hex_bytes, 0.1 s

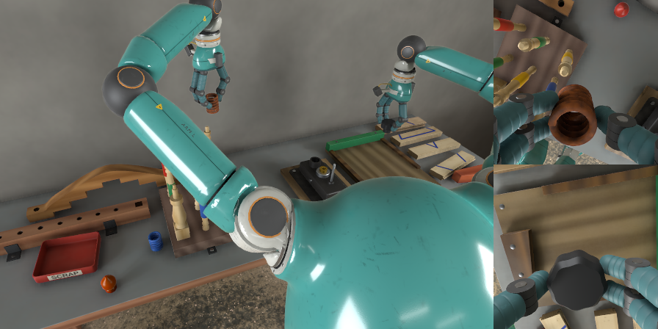R 455 536 918, 0 100 0, -25 0 97, 37, tips 0 -28 145, 12 27 146, -12 27 146. L -91 400 811, 1 100 1, 69 -1 72, 26, tips 0 22 145, 12 -22 147, -12 -22 147. Base. Camera 742, 0 61 79, 100 0 0

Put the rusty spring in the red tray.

800800800800800800D168008008008008008008008008008A46B57FE81680B7A5E7E800800800800800800800800800800800800
